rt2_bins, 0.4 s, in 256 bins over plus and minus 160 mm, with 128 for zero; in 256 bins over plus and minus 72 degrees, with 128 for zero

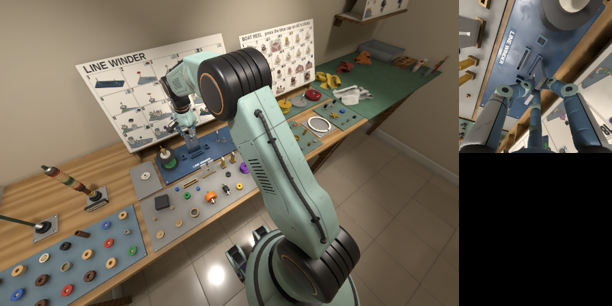R 572 54 116, 0 0 -100, 100 1 0, 8, tips 0 -9 147, 12 7 147, -12 7 147. Base. Camera 37 171 669, 50 -32 -80, -53 -85 0

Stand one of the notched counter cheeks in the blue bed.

0 128 129 127 128 129 128 255 128 128 128 128 128 128 128 128 128 128 128 128
